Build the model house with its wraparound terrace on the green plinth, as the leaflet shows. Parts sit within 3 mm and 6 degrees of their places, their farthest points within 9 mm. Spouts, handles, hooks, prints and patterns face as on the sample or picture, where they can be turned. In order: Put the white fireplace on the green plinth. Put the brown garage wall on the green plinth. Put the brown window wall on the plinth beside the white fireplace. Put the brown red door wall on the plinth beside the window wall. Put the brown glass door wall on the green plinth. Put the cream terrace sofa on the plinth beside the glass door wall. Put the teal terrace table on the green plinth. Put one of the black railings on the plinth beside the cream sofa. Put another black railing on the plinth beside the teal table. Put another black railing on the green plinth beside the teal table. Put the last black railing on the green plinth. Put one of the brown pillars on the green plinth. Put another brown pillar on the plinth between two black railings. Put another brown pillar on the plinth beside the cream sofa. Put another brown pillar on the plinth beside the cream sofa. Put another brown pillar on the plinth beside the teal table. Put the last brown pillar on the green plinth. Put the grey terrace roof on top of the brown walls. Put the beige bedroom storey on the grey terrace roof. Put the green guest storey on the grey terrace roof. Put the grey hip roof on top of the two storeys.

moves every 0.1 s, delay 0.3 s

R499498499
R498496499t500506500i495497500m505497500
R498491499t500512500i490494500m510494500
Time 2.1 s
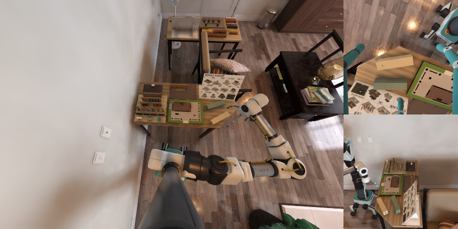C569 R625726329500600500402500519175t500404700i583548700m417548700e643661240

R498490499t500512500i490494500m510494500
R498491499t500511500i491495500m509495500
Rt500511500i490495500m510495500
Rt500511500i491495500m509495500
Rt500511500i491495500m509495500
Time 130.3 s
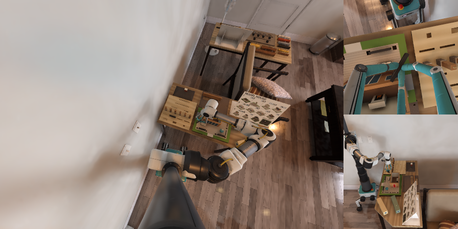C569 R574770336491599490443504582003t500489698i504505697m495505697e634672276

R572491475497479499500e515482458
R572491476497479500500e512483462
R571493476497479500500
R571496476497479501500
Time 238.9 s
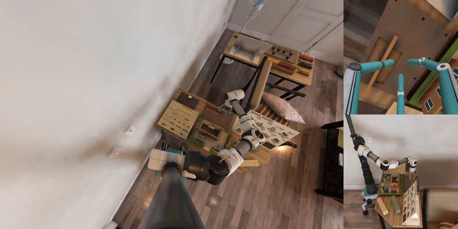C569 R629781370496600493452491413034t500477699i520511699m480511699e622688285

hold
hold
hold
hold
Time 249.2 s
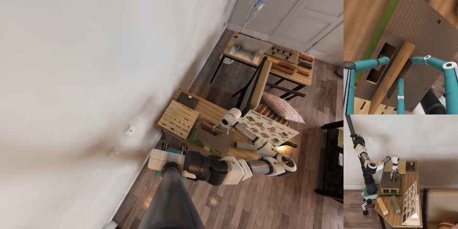C569 R605763312497599484452484414069t500459699i535520699m465520700e642669242

hold
hold
hold
hold
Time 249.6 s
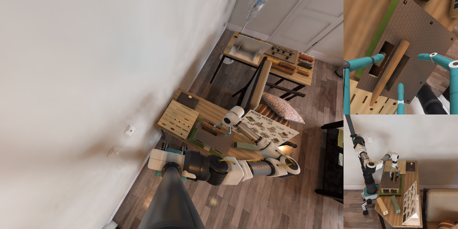C569 R605754312497599484452484414087t500450699i543525699m457525700e642666241

B499499500
B495495499
B488487497
B478478494
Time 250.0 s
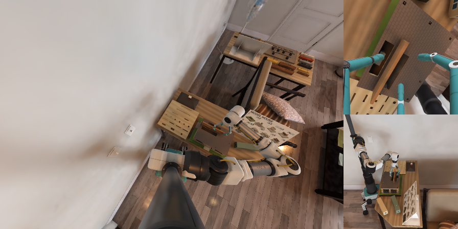C569 R605754312497599483452484414087t500450699i543525699m457525700e643666240

R502499496 B469469492
B462462490
B457456488
B453453487
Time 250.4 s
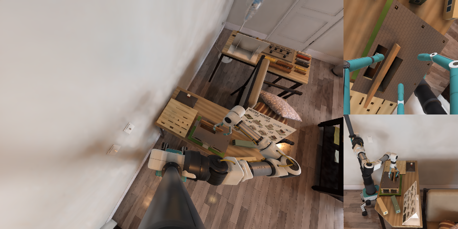C569 R608753310497599483452484414087t500450699i543525699m457525700e646666238

B451452487
B452454487
B454457488
B459461489
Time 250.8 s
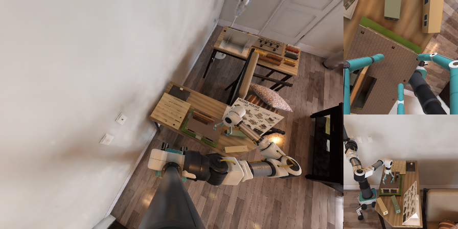C569 R606754311496599483452484414087t500450699i543525699m457525700e641666243

B465466491
B473473492
B482482495
B491491497
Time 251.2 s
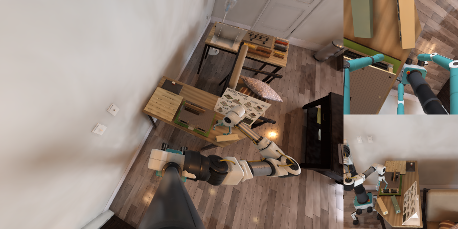C569 R604754312496599484452484414087t500450699i543525699m457525700e641666242

hold
hold
hold
hold
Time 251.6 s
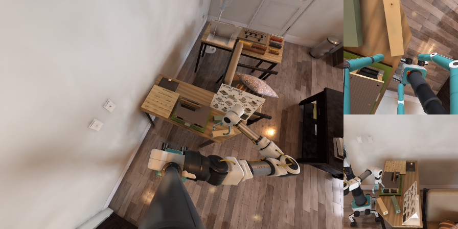C569 R603754312497599483452484414087t500450699i543525699m457525700e640667242

hold
hold
hold
hold
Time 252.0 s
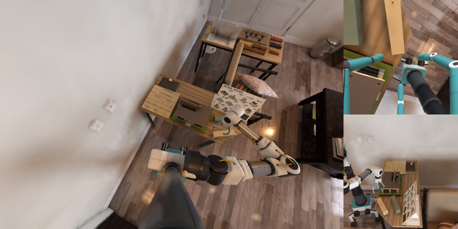C569 R605753312497599483452484414087t500450699i543525699m457525700e643666241

hold
hold
R504503498501496500500
R510509497503492501500
R519517495504485501500
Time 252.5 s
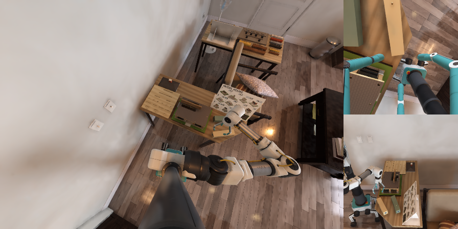C569 R605754312497599483452484414087t500450699i543525699m457525700e642666241

R525523494506481501500
R529528493507477501500
R532530493508475501500
R532532493508475501500
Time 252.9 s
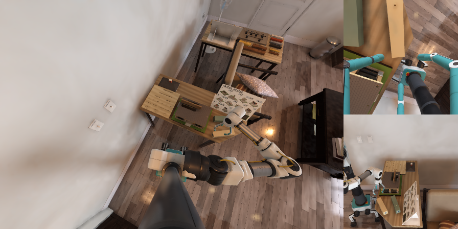C569 R609757311497599485460486409087t500450699i543525699m457525700e643665237

R532533493507475500500
R530537493507476499500
R528540494506478499500
R523540494505482499500
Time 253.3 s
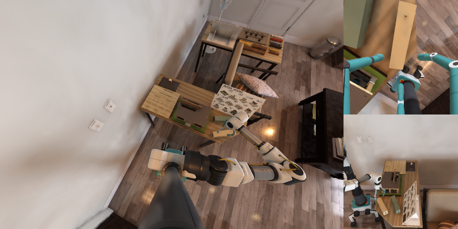C569 R620768310499600493488493401087t500450699i543525699m457525700e643662232

R516536496504487499500
R509525498
R503514498
hold
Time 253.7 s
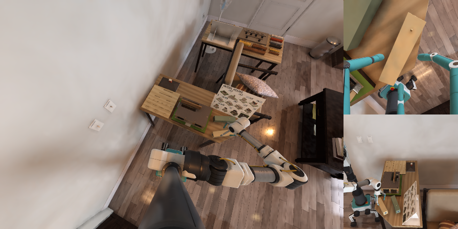C569 R627779309500600498508498400087t500450699i543525699m457525700e642663230

hold
hold
hold
R499505500
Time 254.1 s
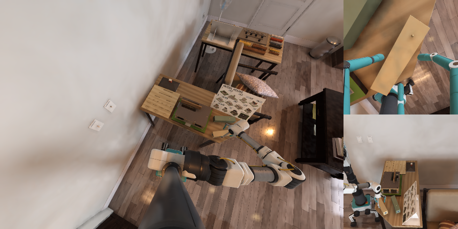C569 R629784309500600500512500401087t500450699i543525699m457525700e642664231

R499512500
R499518499
R499519499
R498513499
R498507499
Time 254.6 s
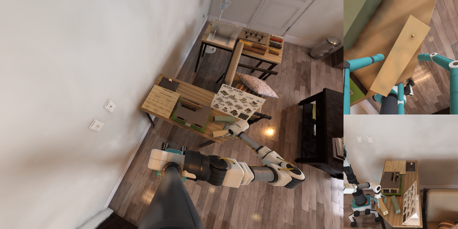C569 R629786309500600500512500401087t500450699i543525699m457525700e642666232

hold
Rt500503500i497499500m502499500
Rt500508500i493496500m507496500
Rt500506500i496497500m504497500
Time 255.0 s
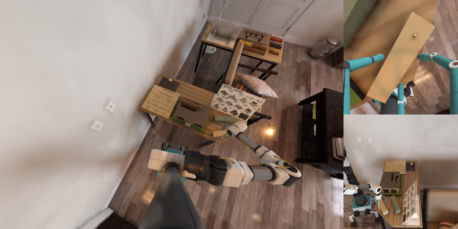C569 R629791309500600500512500401087t500450699i543525699m457525700e642668233

Rt500505500i494496500m507496500
Rt500508499i490494499m510494498
Rt500511498i487492498m513492497
Ri491493498m509493498
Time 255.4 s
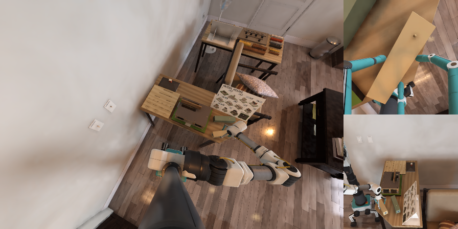C569 R629791309501600500512500401074t500456699i538522699m462522700e642668233

Rt500516498i491491499m509491499
R499497499i493491499m507490499
R499494499t500514499i494490499m506490499
R499489499t500514498i495489498m505489498
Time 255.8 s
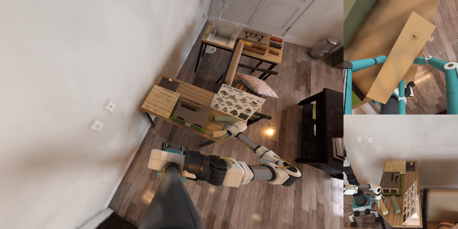C569 R629791309501600500512500401064t500458699i530520698m470520698e642668233

R499483500
R499479500i496489498m504489499
R499481500
hold
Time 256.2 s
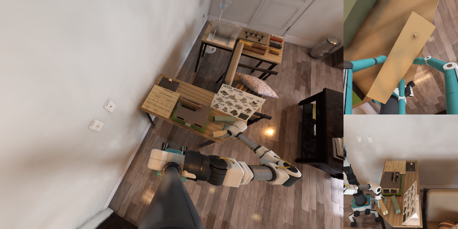C569 R629789309500600500512500401063t500458699i530519699m470519699e642667232

Ri497489499m503489499
hold
hold
R498487499i490493497m510493497
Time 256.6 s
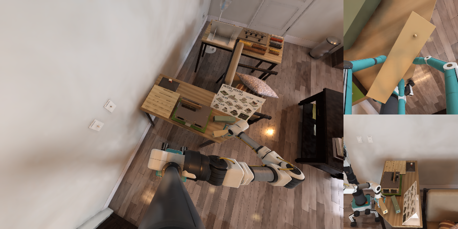C569 R629785309501600500512500401063t500457699i530519699m470519699e642665231

R498474499
R497456500500501500500
R495447502500504500500i494490498m505491498
R489450506501512500500
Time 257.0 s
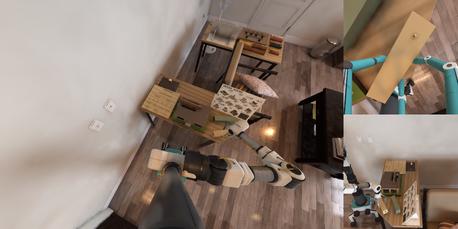C569 R629783309501600500512500401061t500458699i528520699m472519699e642664230

R482461512501521500500i496489499m503490499
R474473518501530500500
R468480523502537500500
R464483526502542500500
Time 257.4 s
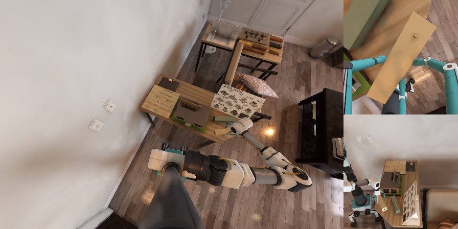C569 R628769310501600501506501400059t500458699i526520698m474520698e643658227

R462484526502544500500
R462484527502545500500i497489498m503490499
R462484526502544501500e498518527
R462484527503545501500e497517528
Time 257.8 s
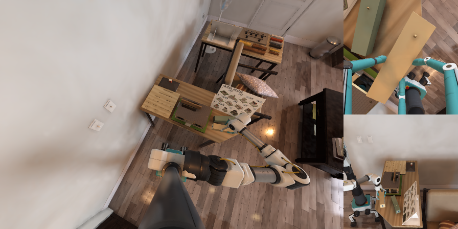C569 R619763317501600502468502405059t500458699i526520698m473519698e643663233

R462484527503545501500e496517530
R462484526503545501500i498489499m502490499
R462484526503544501500
R463484526503544501500
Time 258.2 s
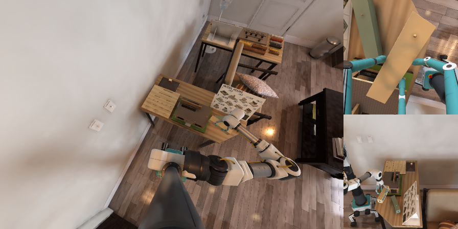C569 R606758326502600504424504435059t500458699i527519698m473519699e642669242

R462484527503545502500m501489499
R462484527503545502500
R462484527503545502500i493492498m506493498
R462484527503545502500
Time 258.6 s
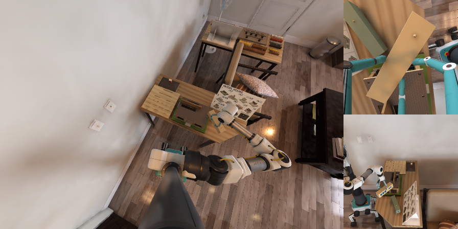C569 R596754334503600506405504471060t500458699i527519699m473519699e639676252

R462484527503545503500
R462484526504545503500
R462484526504544503500e481515537
R462484526504544503500e479514537
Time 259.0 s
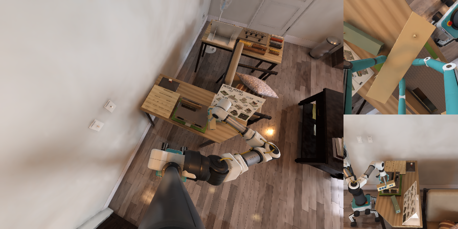C569 R585750342504600507402502518059t500458699i526520699m474520698e635683264

R462484527504544503500
R462484527504545503500
R463484527504545503500i494491498m505491498e478503538
R462484526504545504500e481492538
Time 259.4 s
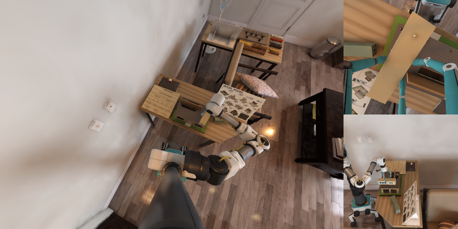C569 R574746350504600509421498561059t500458699i526520699m474520698e628688276

R463484526504544504500e482486537
R462484526505544505500e481483536
R462484526505544505500e479485535
R462484526505544505500e478483535
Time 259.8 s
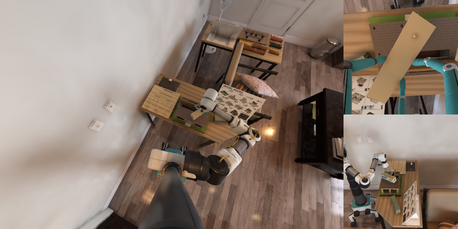C569 R563741359505599511458493590059t500458699i526520698m474520698e621688289

R463485526505544505500e477482534
R467490523504539505500
R473498519503532504500
R481515512502522503500
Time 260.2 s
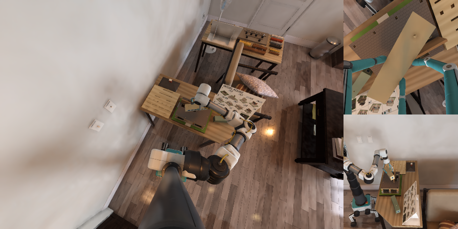C569 R552737367506599513503487599059t500458699i526520698m474520698e614683300

R489531507502514501500
R494544502
R497549500
R498547499
